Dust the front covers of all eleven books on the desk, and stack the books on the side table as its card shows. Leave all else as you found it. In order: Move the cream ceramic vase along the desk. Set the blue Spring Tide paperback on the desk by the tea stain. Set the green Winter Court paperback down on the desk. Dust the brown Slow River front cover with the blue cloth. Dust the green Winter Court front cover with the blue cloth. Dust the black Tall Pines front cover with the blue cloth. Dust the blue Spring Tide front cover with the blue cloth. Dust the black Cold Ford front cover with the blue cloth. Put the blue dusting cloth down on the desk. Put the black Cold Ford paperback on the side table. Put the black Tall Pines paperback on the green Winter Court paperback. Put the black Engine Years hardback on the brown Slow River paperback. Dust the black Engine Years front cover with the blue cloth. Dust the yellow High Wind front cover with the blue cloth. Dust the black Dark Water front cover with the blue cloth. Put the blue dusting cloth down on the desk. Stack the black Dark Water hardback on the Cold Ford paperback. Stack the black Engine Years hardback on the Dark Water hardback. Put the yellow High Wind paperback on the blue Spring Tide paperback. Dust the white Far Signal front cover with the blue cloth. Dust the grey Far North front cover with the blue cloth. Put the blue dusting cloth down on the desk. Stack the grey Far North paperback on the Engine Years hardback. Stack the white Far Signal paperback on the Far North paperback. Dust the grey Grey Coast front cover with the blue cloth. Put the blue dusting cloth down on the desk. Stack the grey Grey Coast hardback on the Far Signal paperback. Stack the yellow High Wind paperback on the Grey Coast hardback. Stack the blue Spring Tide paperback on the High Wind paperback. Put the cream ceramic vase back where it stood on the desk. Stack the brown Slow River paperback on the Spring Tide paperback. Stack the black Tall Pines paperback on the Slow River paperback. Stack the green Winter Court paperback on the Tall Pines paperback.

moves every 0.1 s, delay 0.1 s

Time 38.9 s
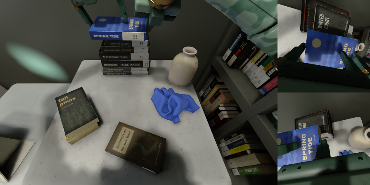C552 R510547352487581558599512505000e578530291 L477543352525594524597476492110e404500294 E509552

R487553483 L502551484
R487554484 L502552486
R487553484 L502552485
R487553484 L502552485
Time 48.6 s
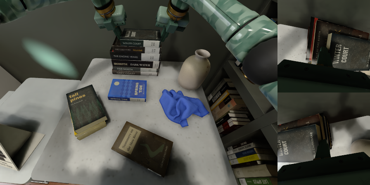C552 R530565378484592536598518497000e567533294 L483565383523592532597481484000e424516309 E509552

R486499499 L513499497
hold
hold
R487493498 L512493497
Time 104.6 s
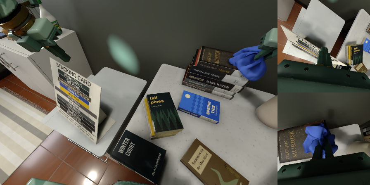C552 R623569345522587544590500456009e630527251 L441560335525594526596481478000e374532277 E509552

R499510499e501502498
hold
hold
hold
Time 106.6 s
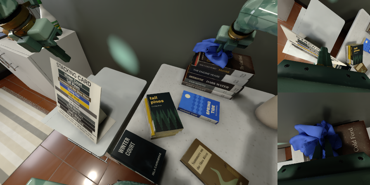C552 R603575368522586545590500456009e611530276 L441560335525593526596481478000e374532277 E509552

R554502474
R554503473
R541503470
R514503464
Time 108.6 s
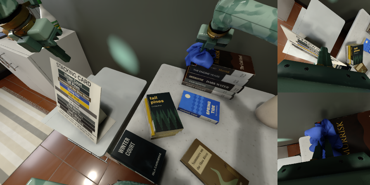C552 R582575374522587543590500456009e602531283 L441560335525593526596481478000e374532277 E509552

R527501528
R540501503
R551502482
R556502474500500500500
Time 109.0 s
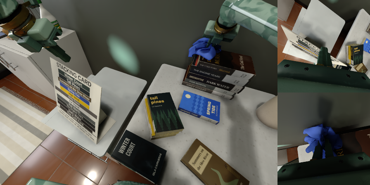C552 R595575380522586545590500456009e596533286 L441560335525593525596481478000e374532276 E509552

R555502473
R554503474
R554503474
R555502474
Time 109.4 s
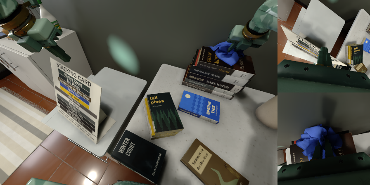C552 R616575370522586545590500456009e613535275 L441560335525593526596481478000e374532277 E509552

R541503468
R511503457
R487503448
R477504444498500501500
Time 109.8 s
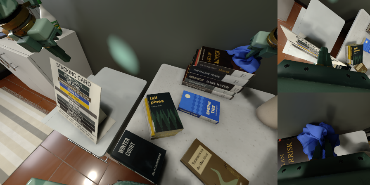C552 R626575355523586546590500456009e625536261 L441560335525593525596481478000e374532277 E509552

R480504454
R489504474
hold
hold
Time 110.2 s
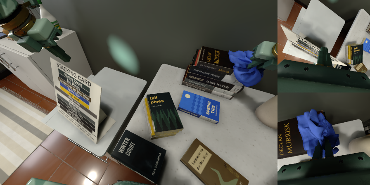C552 R620575341523586546590500456009e632536249 L441560335525593526596481478000e374532277 E509552

hold
hold
hold
hold
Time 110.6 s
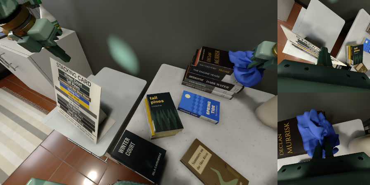C552 R620575341522586545590500456009e632536248 L441560335525593526596481478000e374532277 E509552

hold
hold
R501493499
R501485498
R498473497499500500500
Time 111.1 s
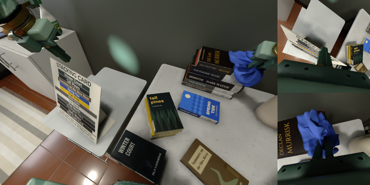C552 R619574341522587545590500456009e632536249 L441560335525593526596481478000e374532277 E509552

R492466495498499500500
R477480490494497502500
R463502486491495503500
R455518483490494503500
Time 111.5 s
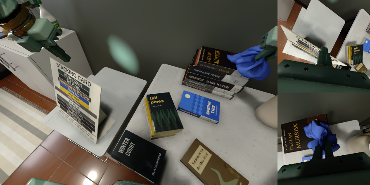C552 R615564338520589542591500458009e631531250 L441560335525593526596481478000e374532277 E509552

R452524482489494503500
R451527481489494503500
R451527481489494504500
R451527481489494504500
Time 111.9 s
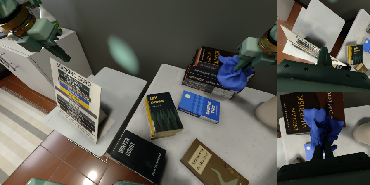C552 R593574331512595528594498467009e627532258 L441560335525594526596481478000e374532277 E509552

R451526481489493504500
R452526481489493504500
R452525481489494504500
R454524482489494503500
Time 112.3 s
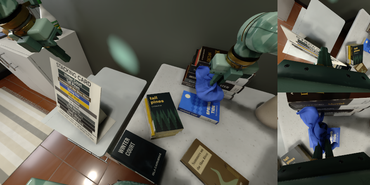C552 R575584325506599516597498475009e622533264 L441560335525594526596481478000e374532277 E509552

R456522483490494503500
R466517487493495503500
R478511491495497502500
R490505495
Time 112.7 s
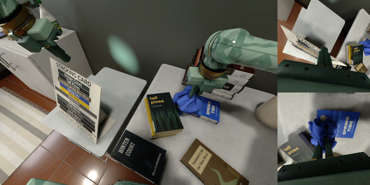C552 R557593318501600502598499483009e614536274 L441560335525594526596481478000e374532277 E509552

hold
hold
R500500499500499500500
hold
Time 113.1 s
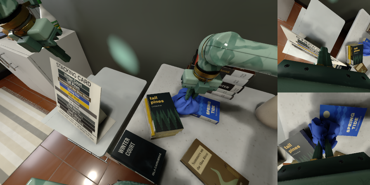C552 R554595317500600500599500483009e613537275 L441560335525593526596481478000e374532277 E509552

hold
R500499500 B499494492
B497482479
B495468463
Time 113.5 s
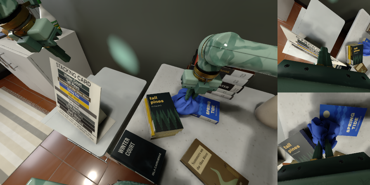C552 R554595317501600500599499484009e613537275 L441560335525593525596480478000e375532276 E509552

B492457451
R503500499 B490451443
B490449440
B491451443
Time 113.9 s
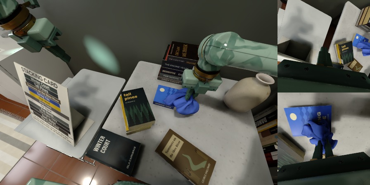C552 R554595317500600500599500484009e612537275 L441560335525594525596481478000e374532276 E509552

B492458451
B494468463
B497481478
hold
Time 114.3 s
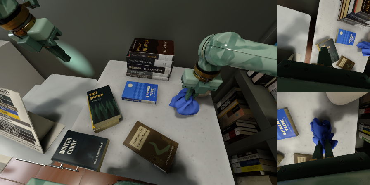C552 R554595317500600500599500484009e612537275 L440560335524594526596481478000e373532277 E509552

hold
hold
hold
hold
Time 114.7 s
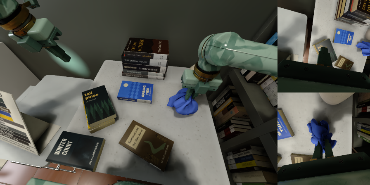C552 R554595317500600500599500484009e613537275 L441560335525593525596481478000e374532276 E509552

hold
hold
hold
hold
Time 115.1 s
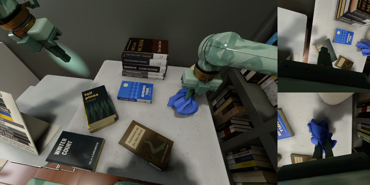C552 R554595317500600500599500484009e613537275 L441560335525593526596481478000e374532277 E509552

R501504499 L501499499
R501510499 L502499499
R501520499
R501530499
R500536499
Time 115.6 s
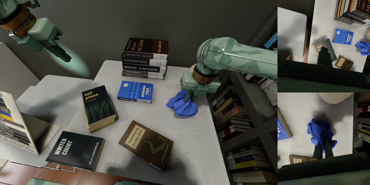C552 R555599317500600500599500484009e613540275 L441560335525593526596481478000e374532277 E509552

R500535500
R500528500
R499520499501500501540
R500510499501500500540
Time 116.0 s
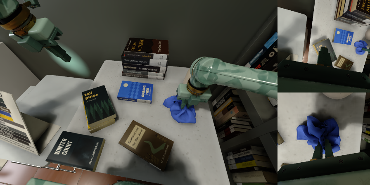C552 R555614317500600499599499484009e612548274 L441560335525594526596481478000e374532277 E509552

R500503500500500500535
hold
hold
hold
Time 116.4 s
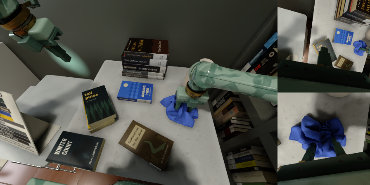C552 R555616317500600500599500484050e611550274 L441560335525593526596481478000e374532277 E509552

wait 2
R500495499
R500488499
R500478500
R500471499
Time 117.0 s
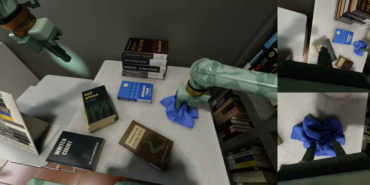C552 R555613317500600500599500484050e612549274 L441560335525594526596481478000e374532277 E509552

R501467499
R501467499
R500474500
R500484500
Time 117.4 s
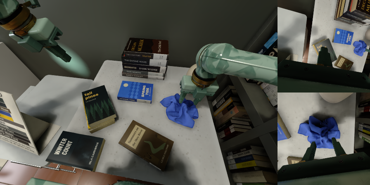C552 R555600317500600500599500485050e613541274 L441560335525593526596481478000e374532277 E509552

R500492500
hold
hold
hold
B500503498
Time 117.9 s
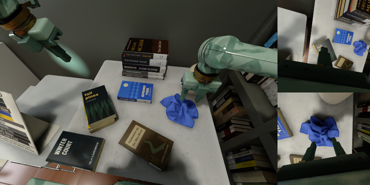C552 R555597317500600500599500485050e613538275 L441560335525594526596481478000e374532277 E509552

B499511494
B498523488
B498534482
B498543478
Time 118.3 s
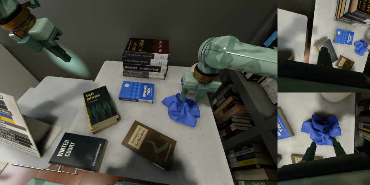C552 R554597317500600500599500485050e614538275 L441560335524594526596481478000e375532276 E509552

L500500500 B497549475
B497551473
B497550474
B498545477
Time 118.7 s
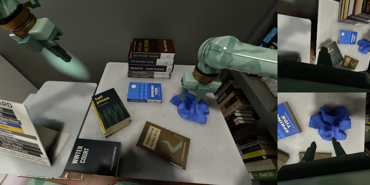C552 R555597317500600500599500485050e615538276 L441560335525593526596481478000e376532276 E509552

B498537481
B498527486
R501500499 B499514493
hold
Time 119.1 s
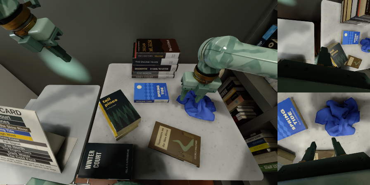C552 R555597317500600500599500485050e614538275 L442560335525593525596481478000e375532277 E509552

hold
hold
hold
hold
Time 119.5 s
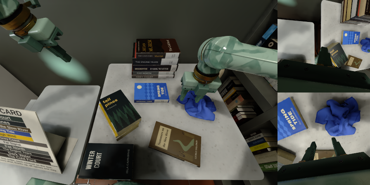C552 R555597317500600500599500485050e613538275 L441560335525594526596481478000e374532277 E509552

hold
hold
hold
hold
R500504500e500500501 L500504500e500506502
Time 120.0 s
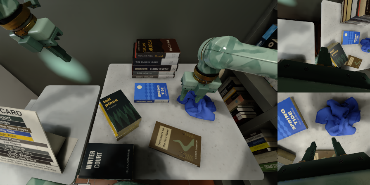C552 R555597317500600500599500485050e613538275 L441560335525593526596481478000e374532277 E509552

R500512500e501502504 L500512501e501517505
R500520500499500500500e502507507 L500521501499500500500e500526507
R501524500e503511508 L500524501e499530507
R501521500e504512507 L500520500e499529506
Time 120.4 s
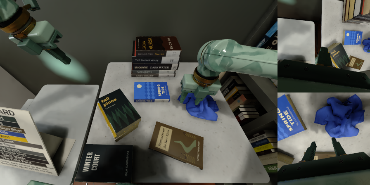C552 R554598314500600499599500485050e613534273 L441561332525594525596481478000e374532276 E509552

R500513498e503507505 L500513497501500500500e499522504
R500504498501500500500e501498502 L500504497e499511502
L500499498
hold
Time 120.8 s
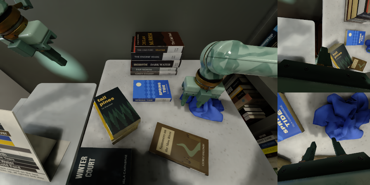C552 R554596311500600500599500485050e614530272 L440559328525593526596481478000e373535274 E509552

hold
hold
R499491501501500500503 L503498500
R498480503502499501506 L506494501
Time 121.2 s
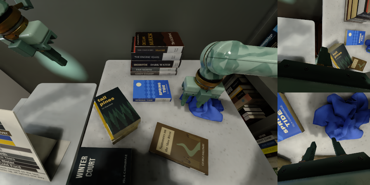C552 R554596311500600500599500485050e614530272 L440559328525594525596481478000e373535274 E509552

R496466505503499502500 L510490502500499500500
R495455507504498503505 L514487503
R494447509505498503500 L517485504499499500500
R494444510505498503504 L517485505499498500500
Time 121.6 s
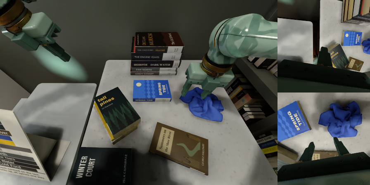C552 R552581314497600505599504487061e614523271 L445555330524594525596481479000e375534278 E509552

R494444510505498503500 L517485505
R494445510505498503506 L518485505500499500500
R494446514505498504500 L521486509499499500500
R494451521506497504509 L524488515499498500500
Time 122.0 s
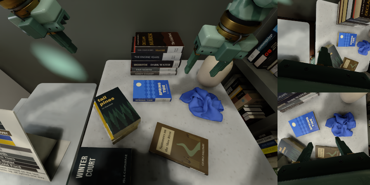C552 R549557318492599513599510490071e612512268 L453549332524594525596481481000e382530286 E509552

R493466534508496505500 L529496526499497500500
R493482546509496506507 L533503536
R494499552509496506500 L534509543500498500500
R495508553510496505507 L533512545500497499500
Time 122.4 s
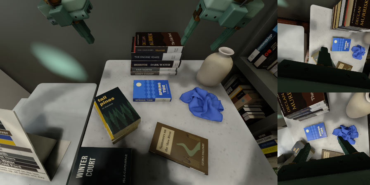C552 R547545333483596522598518497087e607509271 L465548344523595523597481485000e394528297 E509552

R495512552510496505500 L532513544500497499500
R495512552510497506507 L532514544500497500500e546510522
R495512552510497506500 L532514545500497500500
R495512553510496505507 L532513545
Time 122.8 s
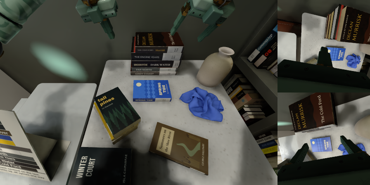C552 R545549355474591532597526505101e601517280 L480554363522595522597480489000e412530308 E509552

R495512552509496505500 L531512544501498499500
R496511548509497505500 L529512541501497500500
R497509537508498503500 L522509531
R499506524506499502500 L514505520
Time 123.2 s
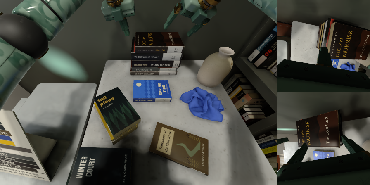C552 R544554375466585540594532514108e589525287 L492559380521595521598480493000e437530312 E509552

R499502512 L506502510502499499500
hold
hold
hold
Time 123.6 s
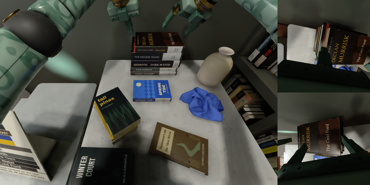C552 R543555380464583543593532515108e583527289 L495560384521595522598480493000e446529312 E509552

R500500499 L499499500
hold
R500503499 L499503499
R501508497 L500509496
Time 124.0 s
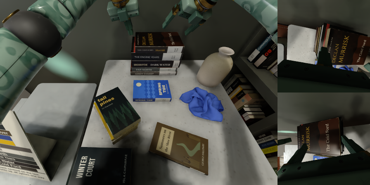C552 R543556380464583543593532515108e584527289 L495560384522595523598480493000e446529312 E509552

R501515496500499500500 L500516496500499500500
R501520497 L500521496
R500522498 L500522498
R499520499 L500520499
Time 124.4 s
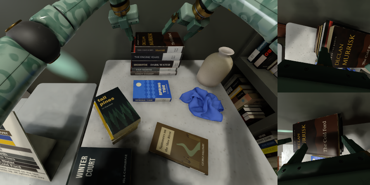C552 R544563379464583543593532516108e586531289 L495568382521595523598480494000e442534313 E509552

R496514499 L503515499
R493507499 L507507499
R490502499 L510502499
R489499499 L511499499
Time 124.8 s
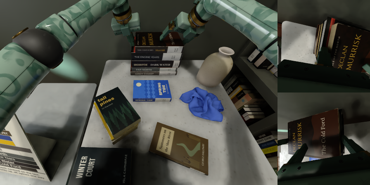C552 R541568379464583543593532516108e586534289 L497573383521595523598480494000e443537313 E509552

R488499499 L511499499
R485498499 L514499499
R484498498 L515499498
L515499497
